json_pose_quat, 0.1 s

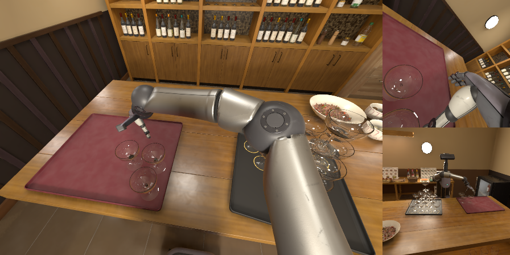R 484 246 1101, 0 0 -100, 68 74 0, 81, tips 12 -19 99, 18 97 99, 3 98 101, -10 98 97. Base. Camera 131 10 1500, 68 9 -72, 13 -99 0
{"arm": {"position": [0.484, 0.246, 1.101], "rotation": [0.000, 0.363, 0.932, -0.002], "gripper": 0.081, "thumb": [0.012, -0.019, 0.099], "index": [0.018, 0.097, 0.099], "middle": [0.003, 0.098, 0.101], "ring": [-0.010, 0.098, 0.097]}, "base": [0.000, 0.000, 0.000]}

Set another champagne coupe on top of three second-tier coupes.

{"arm": {"position": [0.441, 0.285, 1.078], "rotation": [-0.001, 0.257, 0.966, 0.000], "index": [0.017, 0.098, 0.100], "middle": [0.003, 0.099, 0.100], "ring": [-0.011, 0.098, 0.097]}, "base": [0.000, 0.000, -0.001]}
